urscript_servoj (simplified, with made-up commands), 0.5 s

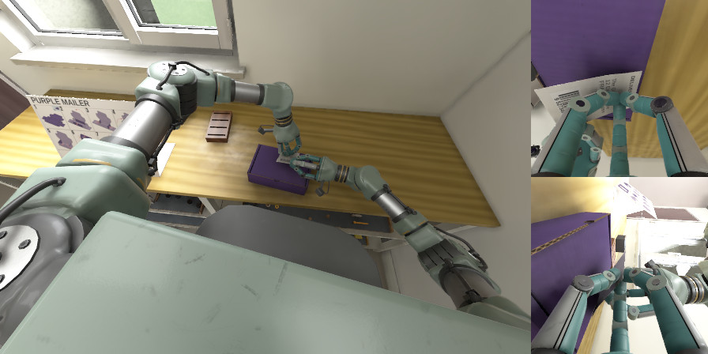R joints 33 31 -55 87 139 -48 -47, 484 13 123, 12 98 -15, 48 7 88, 0, tips 0 -7 147, 6 5 146, -6 5 146. L joints 84 19 -106 77 118 -70 -72, 550 40 101, -3 -25 -97, 83 53 -16, 0, tips 0 8 145, 7 -3 144, -6 -3 144. Torso joints 422. Base. Head 15 59. Camera 92 17 661, 49 13 -86, 26 -97 0
right: servoj([0.5781, 0.5496, -0.9533, 1.5158, 2.4280, -0.8292, -0.8272])
right: rq_move(255)
right: set_thumb([0.000, -0.007, 0.147])
right: set_index([0.006, 0.005, 0.146])
right: set_middle([-0.006, 0.005, 0.146])
left: servoj([1.4676, 0.3365, -1.8490, 1.3525, 2.0547, -1.2304, -1.2613])
left: rq_move(255)
left: set_thumb([0.000, 0.008, 0.145])
left: set_index([0.007, -0.003, 0.144])
left: set_middle([-0.006, -0.003, 0.144])
set_torso([0.422])
set_base([0.000, 0.000, 0.0000])
set_head([0.2615, 1.0317])

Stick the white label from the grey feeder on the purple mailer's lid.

right: servoj([0.5521, 0.5582, -0.9758, 1.5203, 2.5198, -0.7762, -0.7795])
right: set_thumb([0.000, 0.005, 0.141])
right: set_index([-0.005, -0.005, 0.138])
right: set_middle([0.005, -0.003, 0.139])
left: servoj([1.4343, 0.3777, -1.8100, 1.3892, 2.0029, -1.1730, -1.3514])
left: set_thumb([0.000, 0.009, 0.146])
left: set_index([0.007, -0.004, 0.145])
left: set_middle([-0.006, -0.004, 0.144])
set_torso([0.421])
set_base([0.000, 0.000, -0.0003])
set_head([0.2595, 1.0319])
